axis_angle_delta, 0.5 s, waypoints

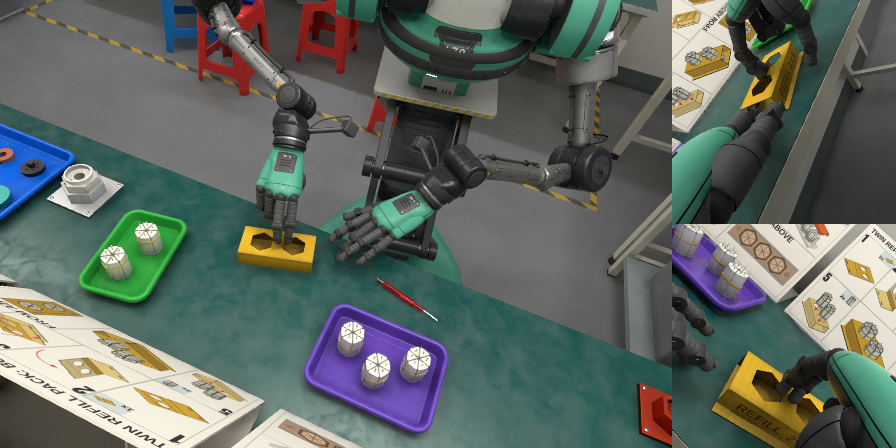R 473 -234 835, 26 3 -97, 96 8 26, 60, tips 15 10 124, 23 85 126, 6 85 126, -10 40 66, -21 39 59. L 436 -68 795, 11 -12 -99, -58 80 -16, 19, tips 55 -104 74, 27 -144 96, 3 -132 120, -17 -145 97, -39 -120 89. Base. Camera 994 -106 1470, -65 -5 -75, -20 97 11

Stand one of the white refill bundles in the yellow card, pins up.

right position: 0.0 0.0 0.4; rotation: 0.03 1.00 -0.08 0.3; gripper: 5.9; thumb: 0.0 0.0 0.0; index: 0.0 0.0 0.0; middle: 0.0 -0.1 -0.1; ring: 0.0 0.0 0.0; little: 0.0 0.0 0.0
left position: -2.3 3.0 5.4; rotation: 0.71 0.70 0.04 0.8; gripper: 2.7; thumb: 0.0 0.0 0.0; index: -0.1 0.0 0.0; middle: 0.1 -1.8 -1.4; ring: 0.0 0.0 0.0; little: 0.0 -0.2 -0.3
base: 0.0 0.0 0.0
